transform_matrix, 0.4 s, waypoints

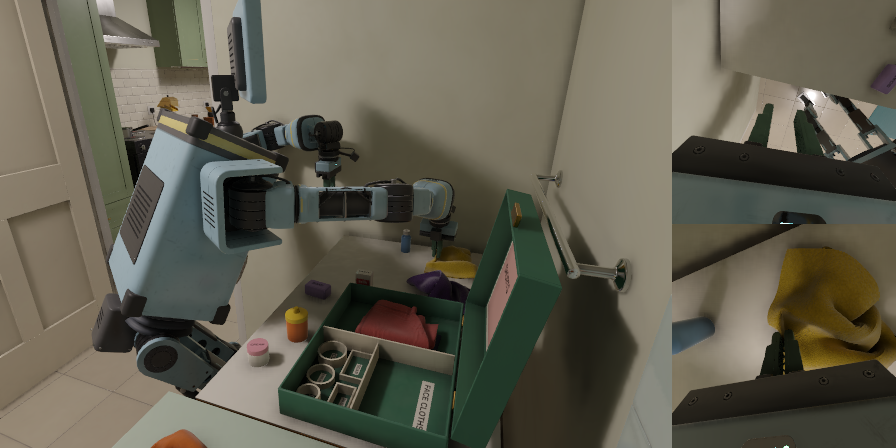R 701 -241 832, 15 10 -98, 49 -87 -1, 4. L 448 22 1014, 1 0 -100, -82 -58 0, 29. Base. Camera -237 -1012 1389, 53 77 -36, 82 -57 0
right matrix: 0.860 0.488 0.151 0.701 0.478 -0.873 0.098 -0.241 0.180 -0.012 -0.984 0.832; gripper: 0.004
left matrix: 0.575 -0.818 0.007 0.448 -0.818 -0.575 -0.004 0.022 0.007 -0.004 -1.000 1.014; gripper: 0.029
base: 0.000 0.000 0.000

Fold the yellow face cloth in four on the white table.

right matrix: 0.860 0.487 0.151 0.695 0.478 -0.873 0.098 -0.249 0.180 -0.012 -0.984 0.890; gripper: 0.000
left matrix: 0.575 -0.818 0.008 0.447 -0.818 -0.575 -0.003 0.022 0.007 -0.004 -1.000 1.014
